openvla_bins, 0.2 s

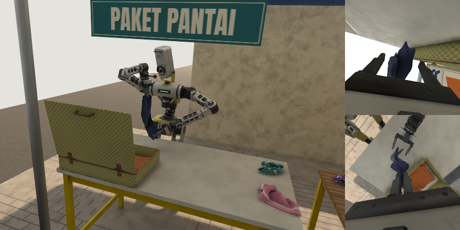R -191 -144 1805, 10 97 23, 65 12 -75, 7. L -141 147 1908, -92 39 10, 1 28 -96, 90. Base. Camera 808, 6 -96 -28

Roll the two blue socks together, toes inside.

132 132 128 128 128 128 15 128 128 128 128 128 128 209 128 128 128
